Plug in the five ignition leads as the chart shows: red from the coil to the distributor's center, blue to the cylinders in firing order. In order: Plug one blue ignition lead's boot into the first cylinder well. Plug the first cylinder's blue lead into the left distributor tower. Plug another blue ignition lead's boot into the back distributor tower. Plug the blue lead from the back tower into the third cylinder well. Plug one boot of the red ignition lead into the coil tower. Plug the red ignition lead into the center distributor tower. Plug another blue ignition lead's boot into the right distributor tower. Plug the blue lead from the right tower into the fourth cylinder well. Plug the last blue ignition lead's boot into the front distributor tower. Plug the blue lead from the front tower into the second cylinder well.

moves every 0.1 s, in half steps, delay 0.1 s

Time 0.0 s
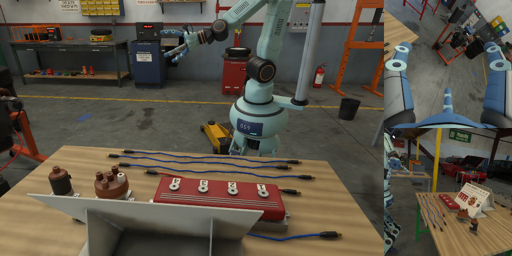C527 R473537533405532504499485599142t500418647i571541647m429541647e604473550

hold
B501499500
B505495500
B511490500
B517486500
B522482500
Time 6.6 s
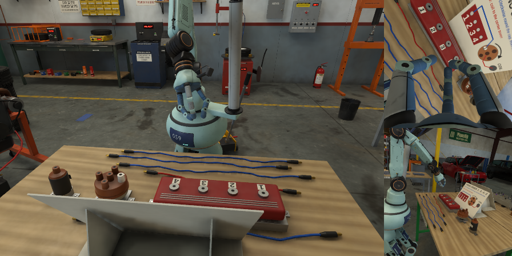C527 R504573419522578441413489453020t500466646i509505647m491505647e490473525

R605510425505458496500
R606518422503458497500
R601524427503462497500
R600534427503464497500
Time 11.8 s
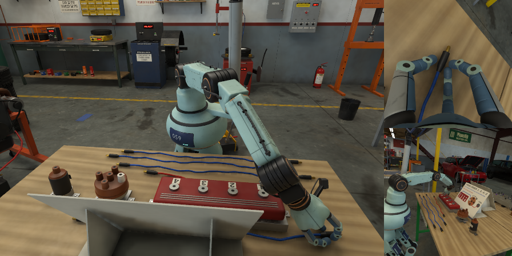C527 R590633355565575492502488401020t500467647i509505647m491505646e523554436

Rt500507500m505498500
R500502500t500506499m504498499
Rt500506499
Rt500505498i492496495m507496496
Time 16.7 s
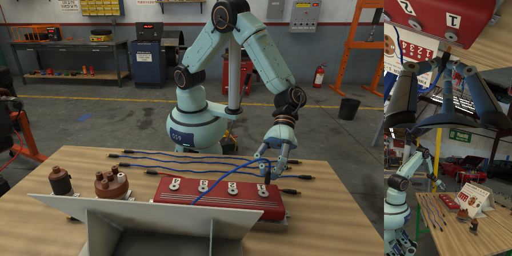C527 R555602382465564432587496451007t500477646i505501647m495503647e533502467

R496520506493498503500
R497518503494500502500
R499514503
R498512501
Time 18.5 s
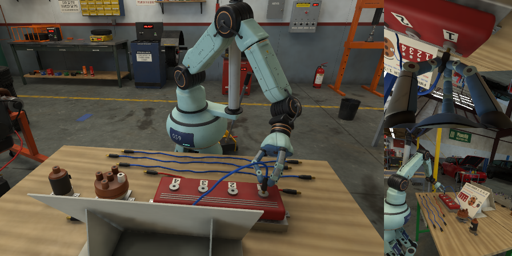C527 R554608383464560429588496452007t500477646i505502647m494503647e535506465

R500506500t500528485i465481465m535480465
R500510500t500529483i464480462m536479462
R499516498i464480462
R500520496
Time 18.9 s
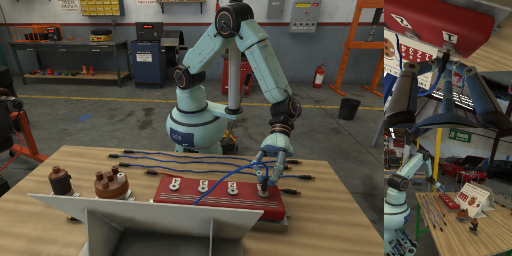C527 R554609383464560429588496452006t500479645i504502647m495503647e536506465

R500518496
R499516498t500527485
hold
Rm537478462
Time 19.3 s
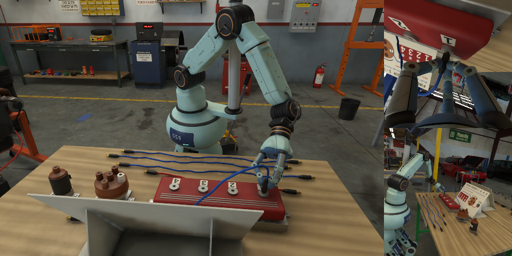C527 R554611382464560428588496452005t500480644i503502647m494504647e536508464

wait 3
R499506498
R499500498
R499500498
R500500500500500500500
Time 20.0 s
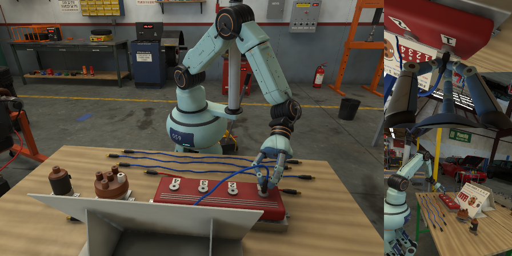C527 R554610382464560429588496452005t500479644i504502647m494504647e536507464

Rt500524487i467481467m534480467
Rt500519491i472484475m529483475
Rt500501498i488493490m513492490
Rt500485500i505503500m497501500
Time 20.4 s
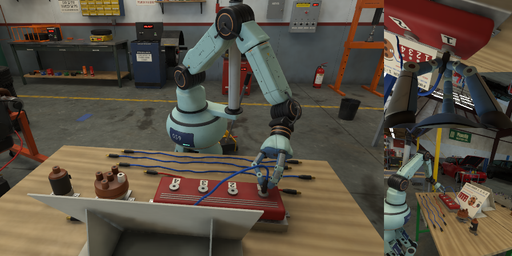C527 R554610382464560429588496452006t500479645i504502647m494504647e536507464

Rt500485499
Rt500484498m498502500
Rt500498501
Rt500504502
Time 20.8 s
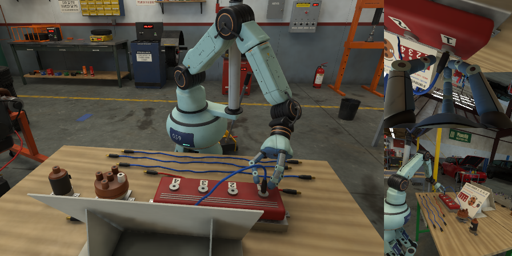C527 R554610382464560429588496452021t500463644i508505647m492504647e536507464

Rt500507503
hold
hold
hold
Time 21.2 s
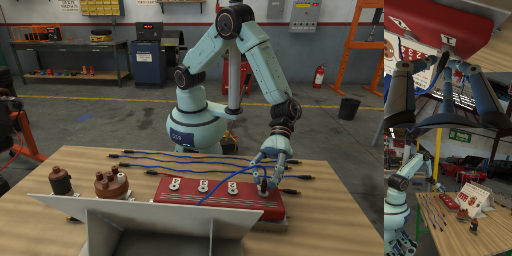C527 R554610382464560429588496452019t500468647i509505647m491505647e536507464

hold
R499492498506498499500
R498484494513498499500
R495480493514498498500
R498482494513496499500
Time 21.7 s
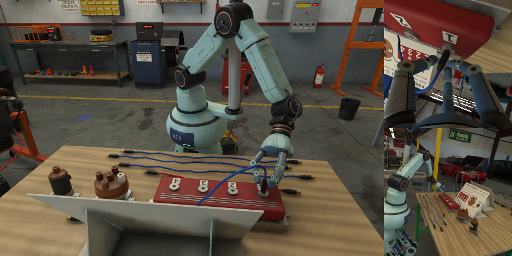C527 R554609382464563431588498453019t500468647i509505647m491505647e534506465

R499490498508496499500
R500496500
hold
hold
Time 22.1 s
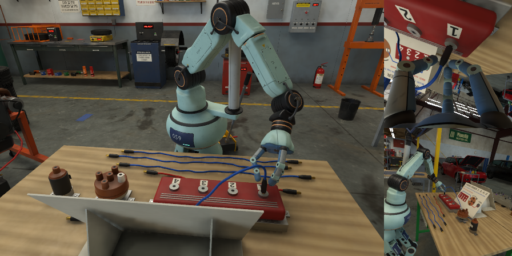C527 R554606381467568435589500454019t500468647i509505647m491505647e532503466

hold
R498502501t500505500i495497500m505498500
R497504503
Rt500505500m505498500
Rt500505500m503498499
Rt500505500
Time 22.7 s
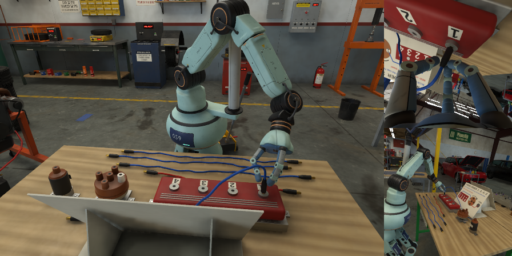C527 R553607382467568435589500455012t500473647i507503648m493503648e532503466

Rt500505500
Rt500504499i492496496m508497496
Rt500509496i484491490m516492490
Rt500515492i477487483m523488483
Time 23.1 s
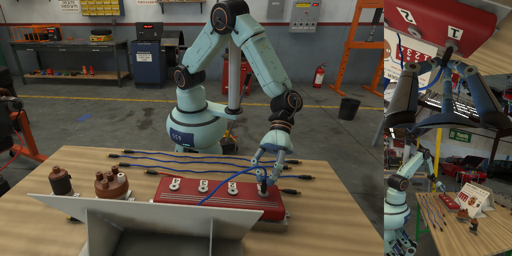C527 R553607382467568435589500454009t500477647i506503648m494502648e532503466

Rt500516492i476487482m524488482
Rt500516492i475487481m524488482
Rt500523488i468482471m532483472
R499502498t500534477i458476450m542478451
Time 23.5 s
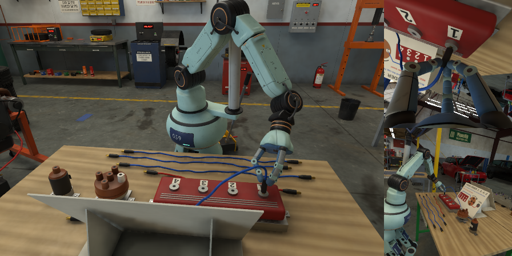C527 R553607382467568435589500455006t500479646i505503648m495501647e532503466

R499506498t500536474i456475445m543477446
R500510500t500536475
R500516500
R499522498
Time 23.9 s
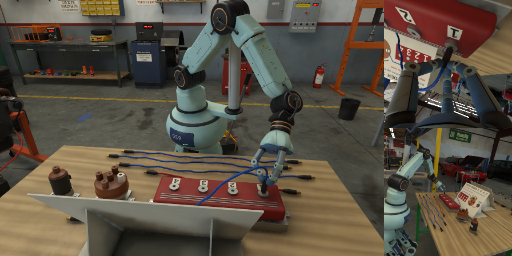C527 R553607382467568434589500455004t500481644i504503647m495501647e532504465

R499526498
R499526498
R501520497t500534477
hold
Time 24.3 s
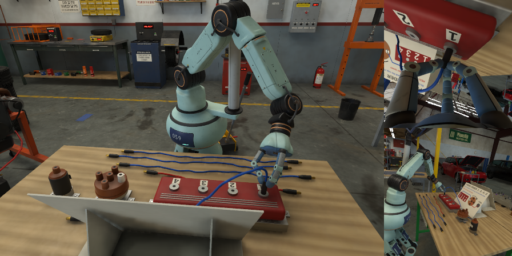C527 R553609382466567434589500454004t500481644i503503647m494501647e533505465

hold
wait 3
R499514498
R499508498
R502502499
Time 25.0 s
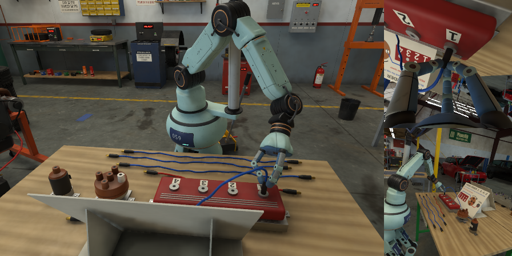C527 R553609382466567434589500454004t500481644i503503647m494501647e533505465

R502496499
R500496500
R500496500
hold
hold
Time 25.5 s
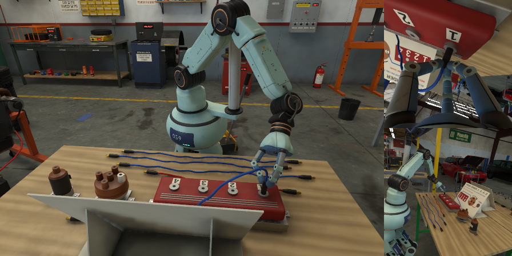C527 R553608382467568435589500454003t500481644i504503647m495501647e532504465

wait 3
R501494502
hold
hold
R501494502t500501497i482489484m520490484
Rt500479499i505502500m496504500
Rt500481498
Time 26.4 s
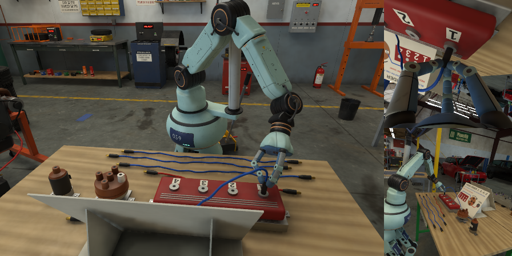C527 R553608381467568435589499454004t500480644i504502647m495501647e532504465

Rt500478498i503504500m497506501
Rt500496502
Rt500505504
Rt500509504
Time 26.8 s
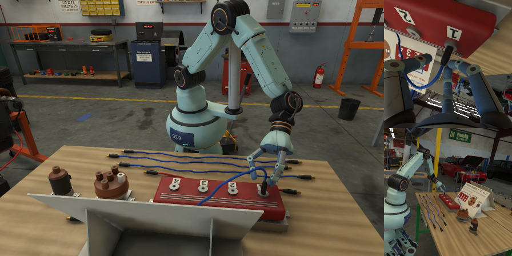C527 R553607382467568435589500454025t500457643i508504647m492505647e532504465

hold
hold
hold
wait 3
R500504500
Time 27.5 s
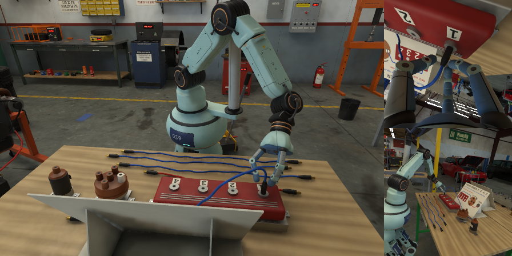C527 R553608382467568435589500454020t500466647i509505646m492505647e532504465

hold
hold
hold
R503498501
R506498504
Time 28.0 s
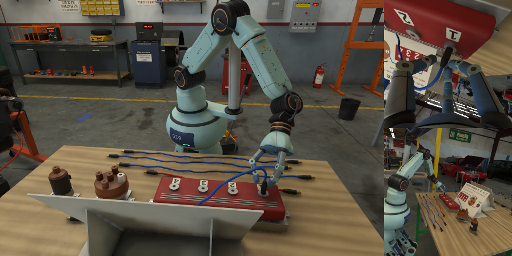C527 R553608382467568435589500454020t500466647i509505646m492505647e532504465

R510496513
R512492523501500502500
R507484532502498506500
R496478536507494512500
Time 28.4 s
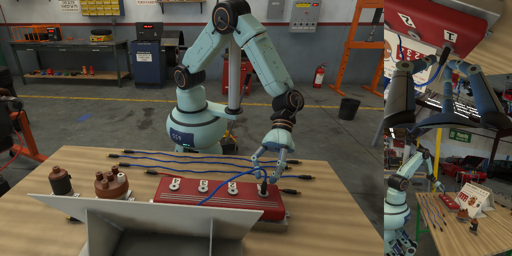C527 R555607385466568435589501455020t500466647i509505646m492505647e533503467

R478468540511490521500
R457460538516486528500
R433452531522482536500
R412448524526480541500
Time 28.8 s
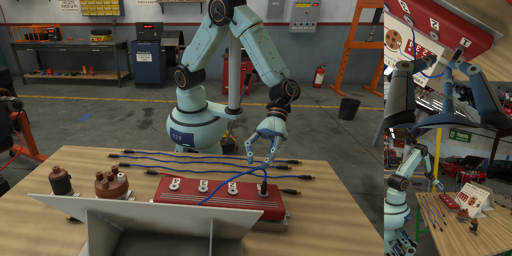C527 R549599394460568438591520464020t500466647i509505646m492505647e530497472

R399448517531480543500
R394454512536482543500
R392460507540484542500
R388464502541486539500
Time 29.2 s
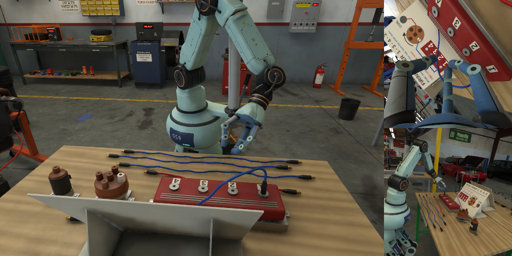C527 R526589398448568448583554487020t500466647i509505646m492505647e519489477

R385472495543490536500
R381480492546492532500
R382488487549492529500
R380494484550492525500
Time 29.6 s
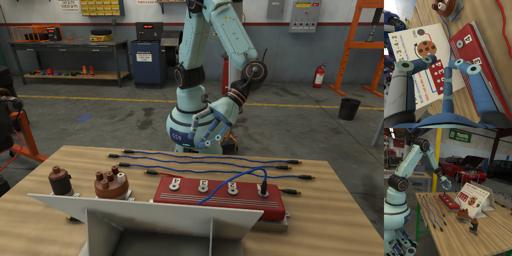C527 R501583398435568467567572516020t500466647i509505646m492505647e510487477

R378502480552494519500
R381508476555494516500
R384516473555492511500
R384524471554492505500
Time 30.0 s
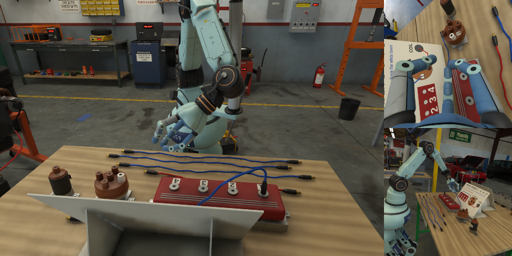C527 R475584394428568491557567548020t500466647i509505646m492505647e502491469

R386530468552490500500
R389538464552488495500
R396548464551486492500
R401556462547484489500
